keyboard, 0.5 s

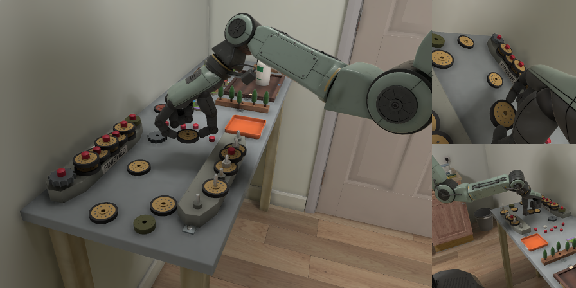R -52 404 715, -1 100 1, -99 -1 -15, 30, tips 21 23 131, 22 89 131, 8 54 77, -14 51 68. Base. Camera 1198, 2 51 86, 100 -3 0

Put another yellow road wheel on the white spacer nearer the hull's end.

> d91 r18 s11 e11 x15
